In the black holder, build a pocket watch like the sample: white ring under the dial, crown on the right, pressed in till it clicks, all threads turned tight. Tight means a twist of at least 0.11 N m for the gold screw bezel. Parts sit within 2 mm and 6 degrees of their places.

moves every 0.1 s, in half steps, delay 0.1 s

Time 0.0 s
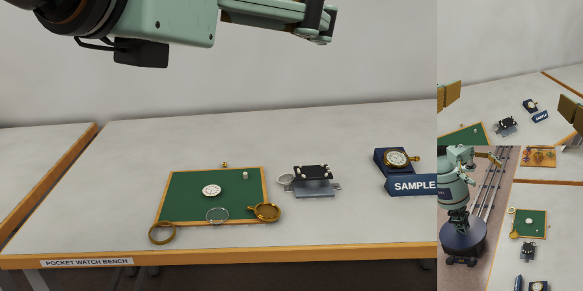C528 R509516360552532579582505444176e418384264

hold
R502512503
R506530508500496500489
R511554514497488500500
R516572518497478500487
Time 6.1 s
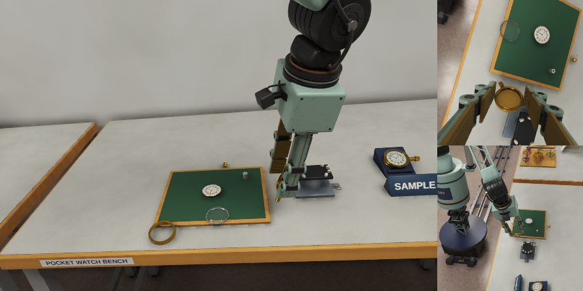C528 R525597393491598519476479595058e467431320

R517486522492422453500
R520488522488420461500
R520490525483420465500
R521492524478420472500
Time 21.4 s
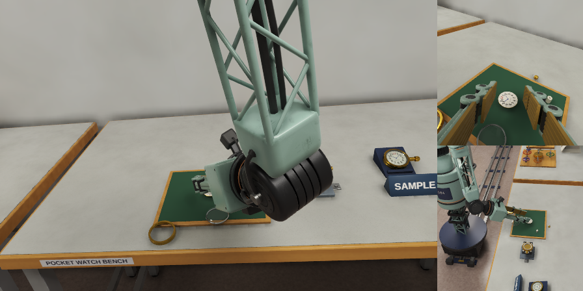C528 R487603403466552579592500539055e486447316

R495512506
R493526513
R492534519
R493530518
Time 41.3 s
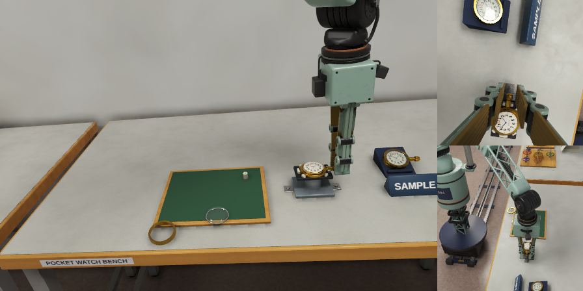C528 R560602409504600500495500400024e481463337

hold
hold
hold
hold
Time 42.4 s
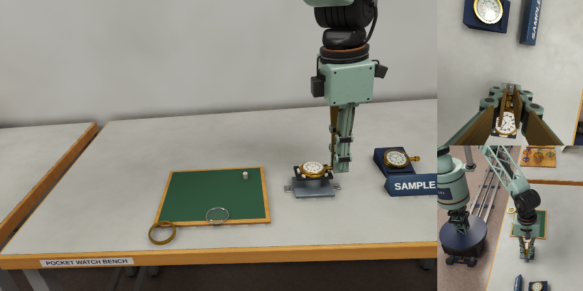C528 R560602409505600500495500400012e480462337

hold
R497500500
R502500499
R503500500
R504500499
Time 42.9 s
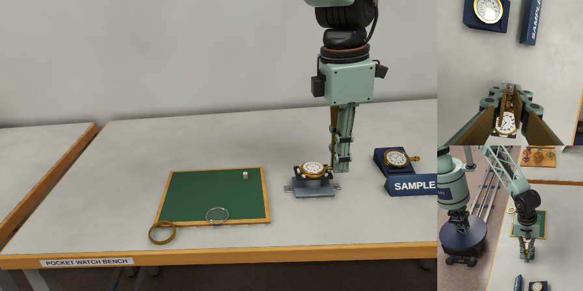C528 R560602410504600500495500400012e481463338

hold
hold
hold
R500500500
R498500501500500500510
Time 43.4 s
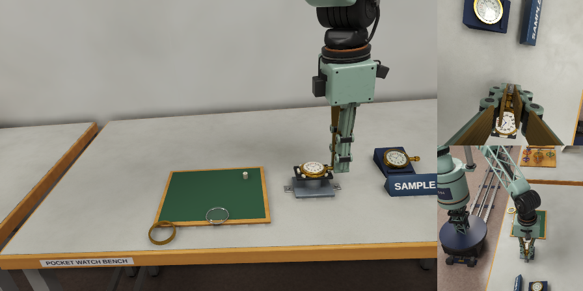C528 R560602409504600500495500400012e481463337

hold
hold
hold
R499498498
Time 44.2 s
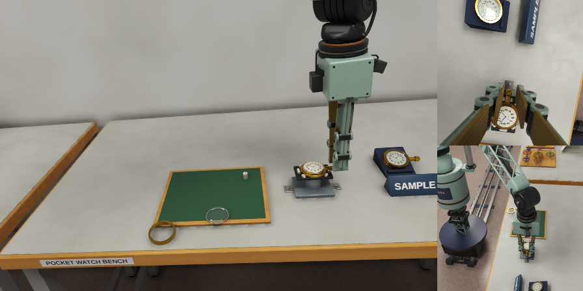C528 R556598408507600500496501400026e477456336

R412482472502492476500
R412486472502490470505
R418494475501490472500
R422496477500490474503
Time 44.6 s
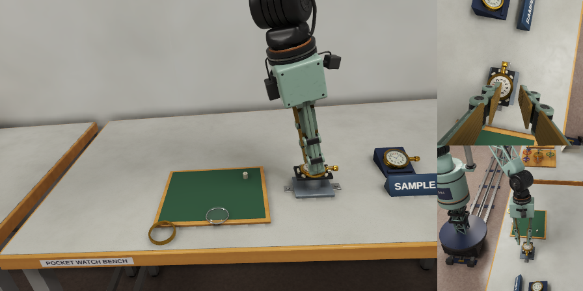C528 R538595403526596505503504400036e459435333

R434498480501492479500
R444500483499492483500
R451500485498494484503
R455502484499496486500
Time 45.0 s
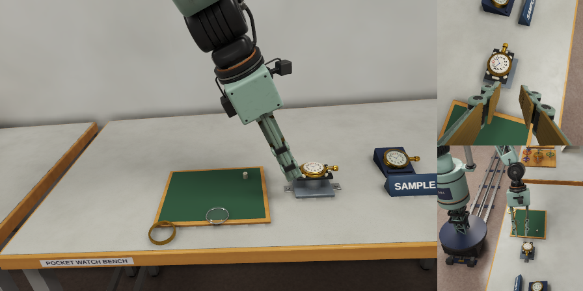C528 R525595399540591508510505401042e447427332

R459502486499496486503
R461502485500496487500
R457502487502494486500
R456504486501494484503
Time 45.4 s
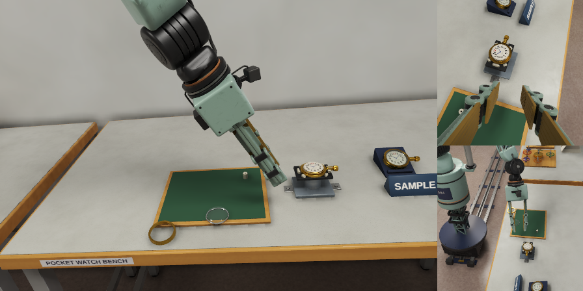C528 R517595397549586511514505401045e440423333

R455506487501494484500
R452506487501496484505
R442506481501494479500
R430508478502492476505
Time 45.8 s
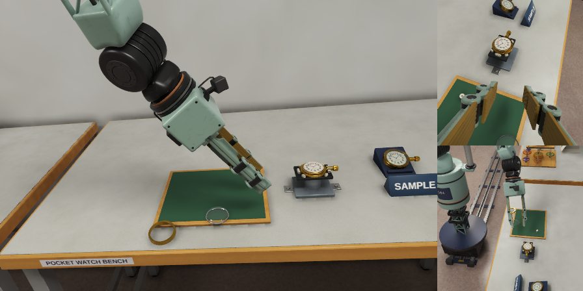C528 R506596394559579515519504402053e432422337

R422510477504490472500
R418514475504490469503
R417520478502490470500
R423524479500492474500
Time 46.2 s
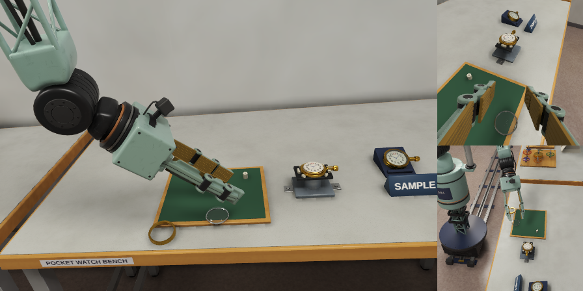C528 R489599389572565523528502404061e420428348

R442526481501496482500
R466528489500500490500
R488522494
R498512497
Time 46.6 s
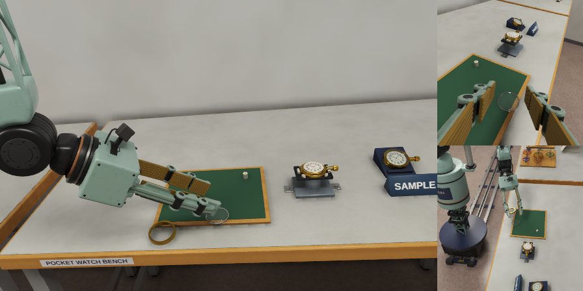C528 R480604387577559525530501405061e413436358

R500504497
hold
hold
hold
R507512502
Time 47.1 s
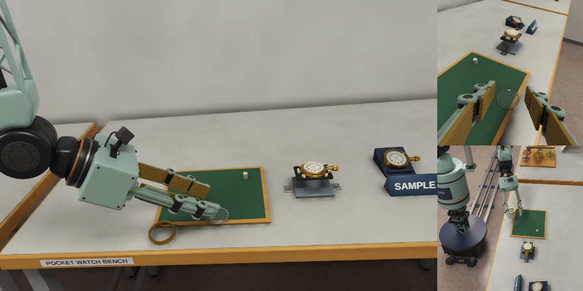C528 R480604386577559524530500404061e413436359

R514526505
R521532507
R518530507
R512522503
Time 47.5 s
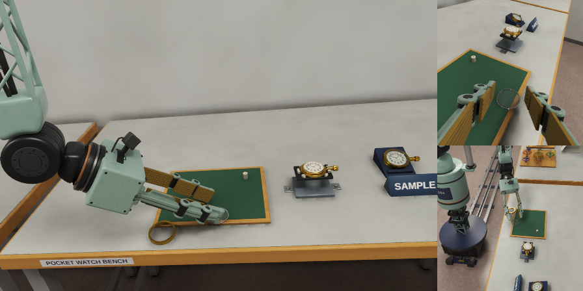C528 R483609387577559524529500404061e417442362

R507514502
R503506500
hold
hold
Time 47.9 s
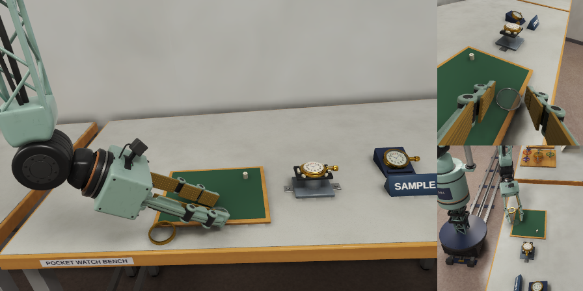C528 R485612388577559524529500404061e418444363

R502500499500500500487
hold
R500500500
hold
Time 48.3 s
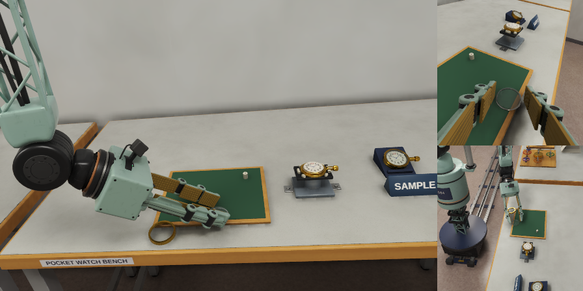C528 R485612388577559524529500404051e418444363

hold
hold
R504484502500500500496
R511468504
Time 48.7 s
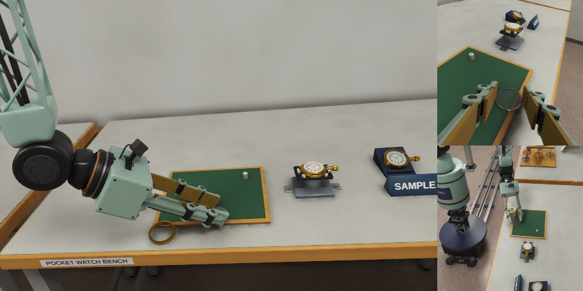C528 R485611388577559524530500404051e418443363

R535456513500502500500
R561454523500504500500
R583458532500508500500
R588462535500508500500
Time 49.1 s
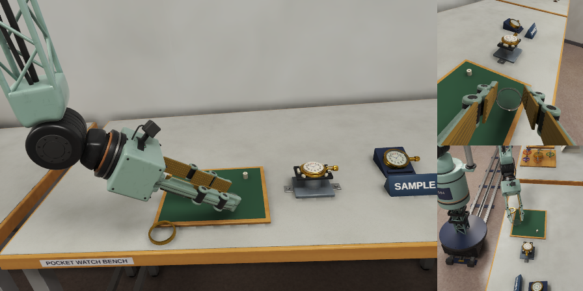C528 R496602392578559521526500403051e423436355

R592470537502508499500
R595474538502508499500
R596478539502508499500
R595482538502508499500
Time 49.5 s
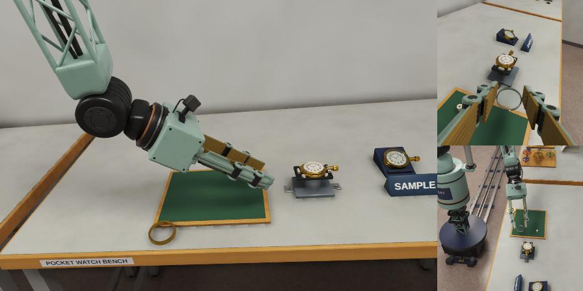C528 R516596400579560515519499402051e431435350

R596486539503506498500
R595490538503506498500
R588498535503506498500
R573502529500504497500
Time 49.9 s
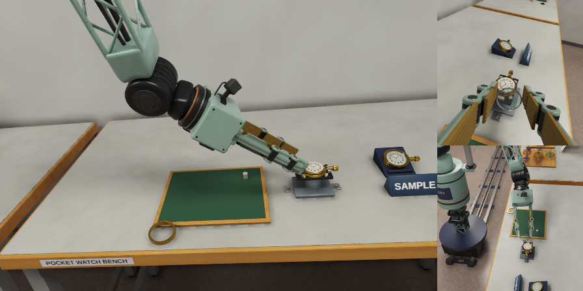C528 R535594407579560510513500401051e441439350

R550512519
R526516510
R510514503
R503510500
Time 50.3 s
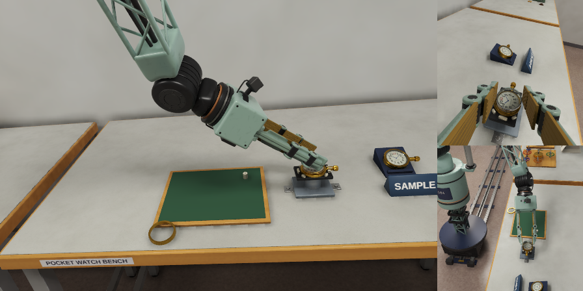C528 R543597410580559510513500401051e445444351

R500504500
hold
hold
R503500500499500508500
R504502502499502516500
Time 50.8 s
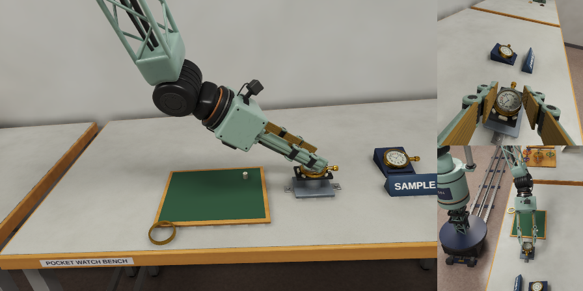C528 R543597410580559510513500401051e445444351

R506504501499502518500
R501506502500500513500
R498504501501498507500
R494502499501498502500
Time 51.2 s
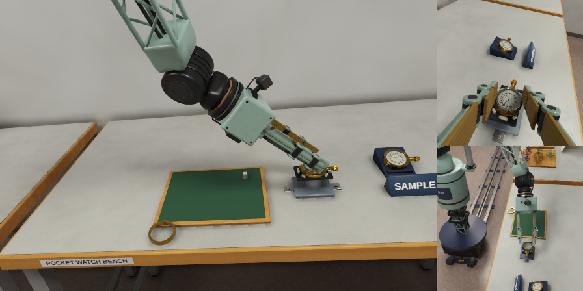C528 R543598410574567509512500401051e447442348

R495502496499500493500
R496504498502500486500
R497506502502500483500
R498506501502500486500
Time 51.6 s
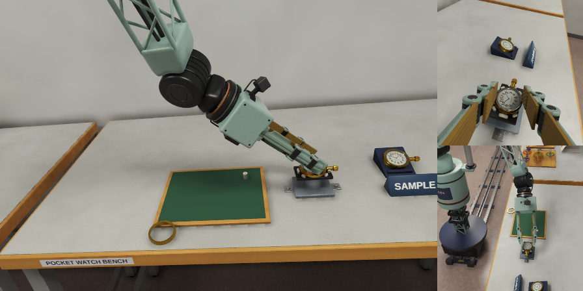C528 R543599410577563510513501401051e446444351

R500504503
hold
hold
hold
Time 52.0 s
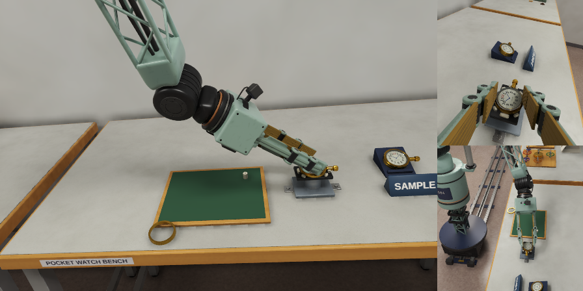C528 R542599410580559510513500401051e445446352

R502500499
R504498499
hold
R500500500500500500510
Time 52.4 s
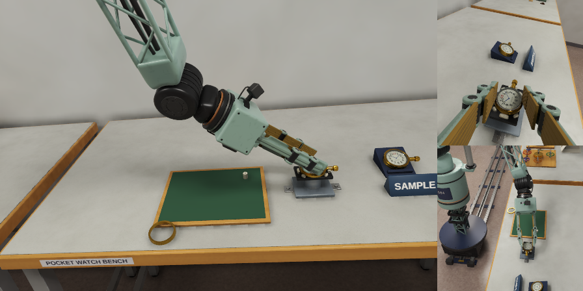C528 R543599410580560510513500401051e446446352

R500500500
R500500500
hold
R497498500
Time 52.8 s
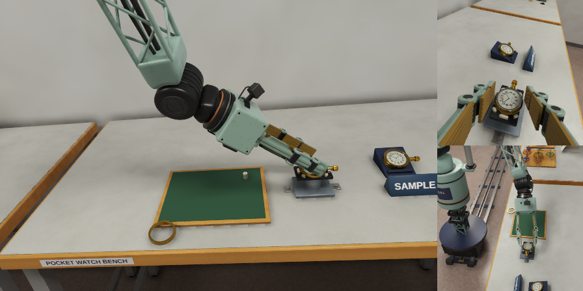C528 R543599410580559510513500401061e446446352

R490488497498500501500
R480478490498502504500
R461478482494500515500
R446486476490500526500
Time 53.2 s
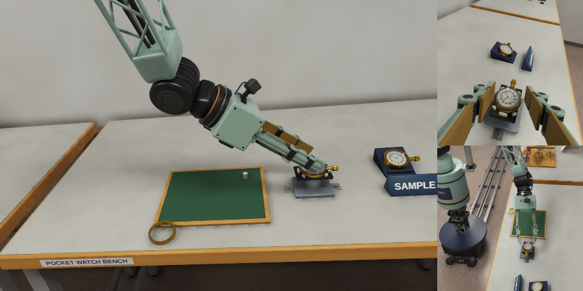C528 R538596408577563509513499401061e443441349

R444492477489500534500
R450498481491498537500
R455500482494498538500
R457500480495496536500
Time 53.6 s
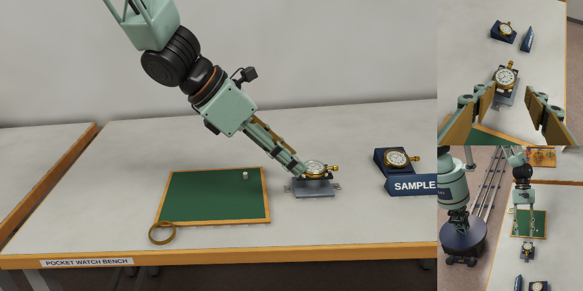C528 R528595404561579506514496401061e441431341

R454502483499496534500
R454502483501496534500
R447502480503494533503
R444504477505494532500
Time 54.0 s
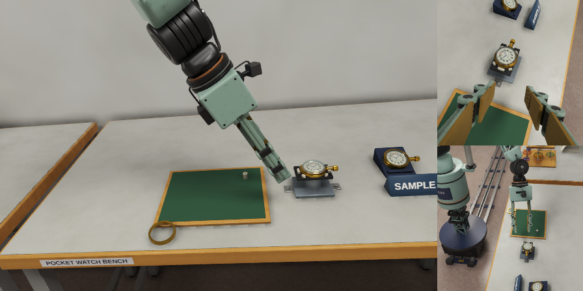C528 R518595400543590508518500402062e442425334

R435504475505494529500
R423506469506496528500
R408506463506498528500
R400508459504500525500
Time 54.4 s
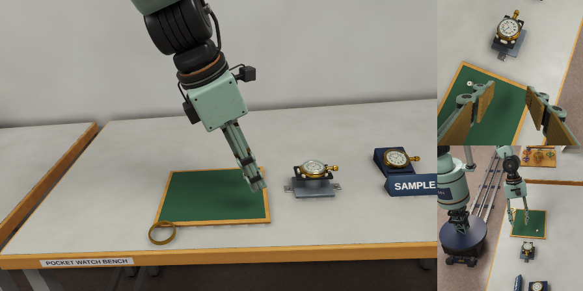C528 R502595394526596513520508402064e440419327

R395512460500500523503
R393514456496500524500
R393516456496502524504
R394518458497502525500
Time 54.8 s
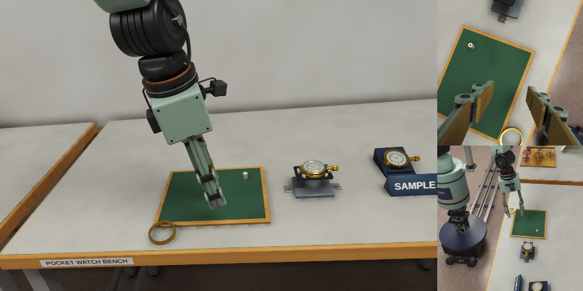C528 R481598386514598513518511402068e435414324

R398520460500500523500
R407524465502500519500
R421526470504500515500
R444526480
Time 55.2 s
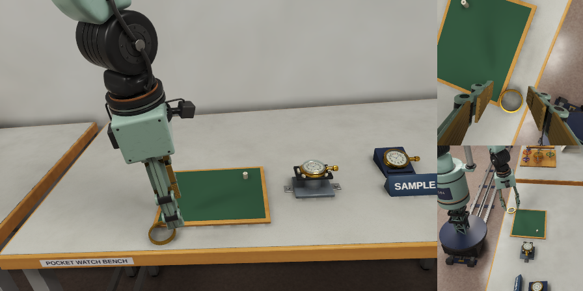C528 R462602379503599515516515402069e432412323

R467522487
R484514495
hold
hold
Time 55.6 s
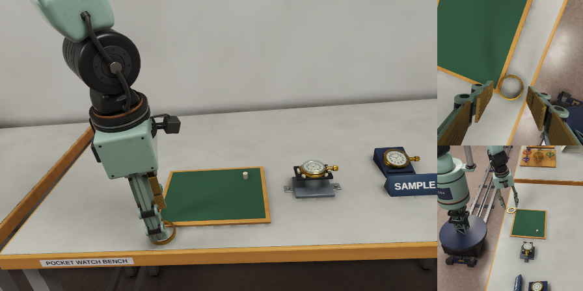C528 R457605377502599516516515402069e432413325

R500502500
R501514502
R500524503
R501532504
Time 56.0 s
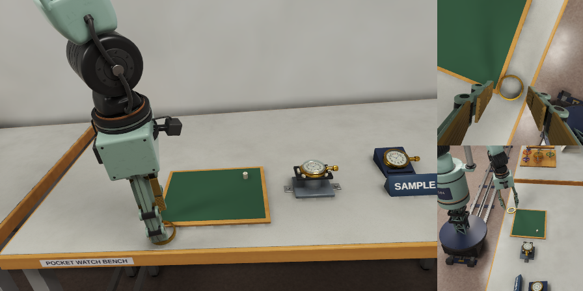C528 R458608378501599515516515402068e433415327

R500528503
R501522502
R501514502
R501506502
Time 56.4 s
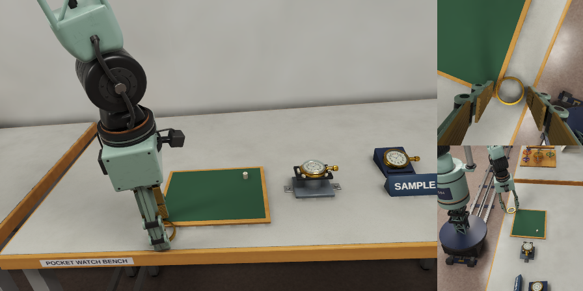C528 R458613378501599515516515402069e435419330

hold
hold
R499498498500500500486
hold
R500500500
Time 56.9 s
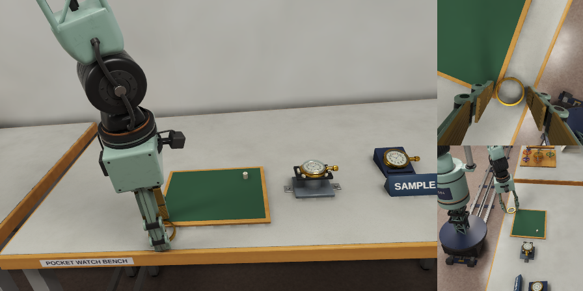C528 R458613378501599515516515402068e435419330

hold
hold
hold
R505486504500500500496
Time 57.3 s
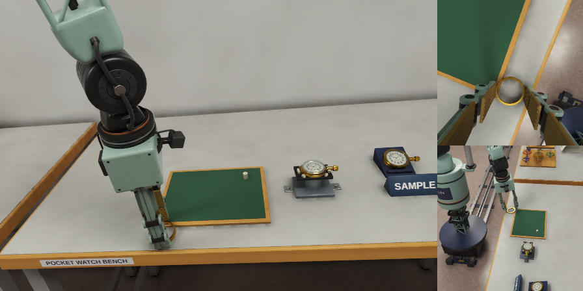C528 R458613378501599515516515402057e435419330

R516470508
R542458515498496501500
R571460526497492500500
R593464535494488499500
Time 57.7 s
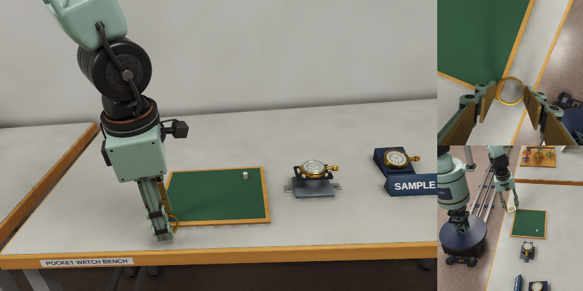C528 R463606380500599515518515403057e436416326

R599468537496486498500
R602474537495486496500
R602476537496484495500
R602478540496484495500
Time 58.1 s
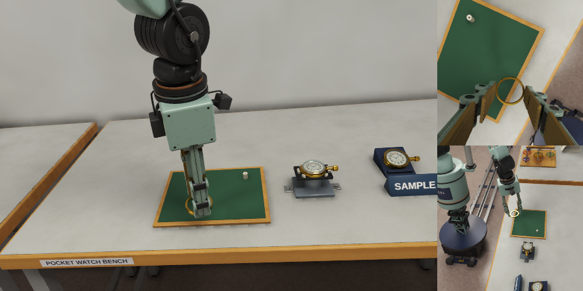C528 R484600387498599510528510405057e445420325

R601482538496484495500
R602486540496484495500
R602486540496486495500
R603486539496486495500
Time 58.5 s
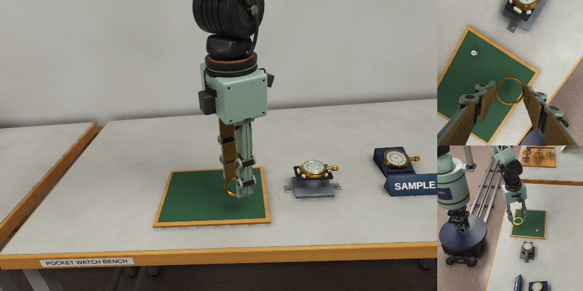C528 R505596395498600506539506408057e455428328

R603490539496484495500
R605492540496484495500
R603496542498484494500
R595500538498488494500
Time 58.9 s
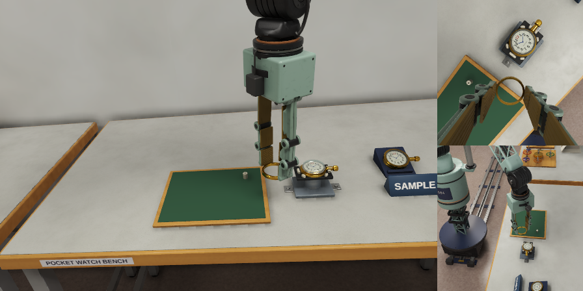C528 R527593403498600501549502413057e465441333

R581506533499490496500
R556514523
R530518512502498496500
R512514506
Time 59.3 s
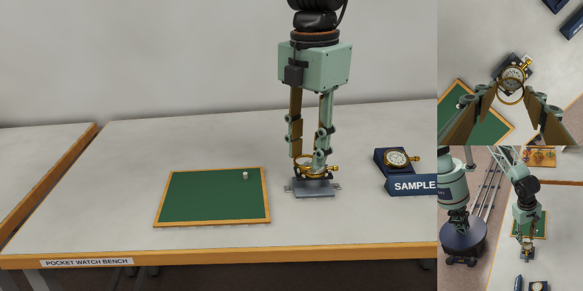C528 R542595408498600499555500416057e473451336

hold
hold
hold
hold
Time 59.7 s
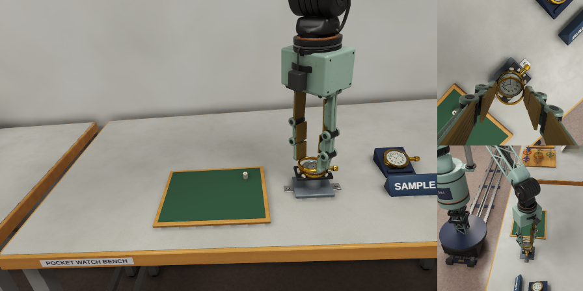C528 R543596409500600500555500416057e472451336

hold
R506500505
R512502509
R512504509
R506506505500498500500
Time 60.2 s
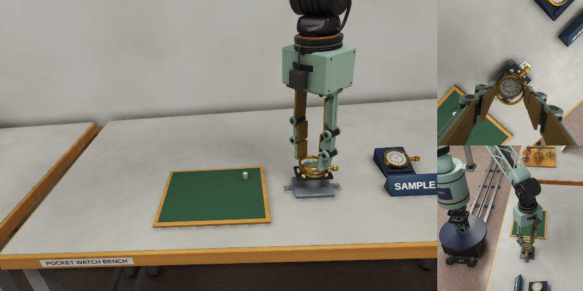C528 R544596410500600500555500416057e473453337

R502506503
R501508502502500499500
R500508500
R500506500
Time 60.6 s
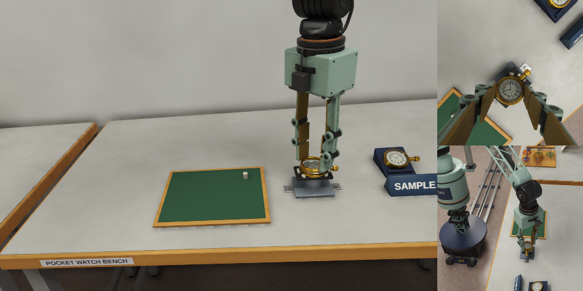C528 R545598410500600500555500417057e474454337

hold
R500504500
hold
R500504500
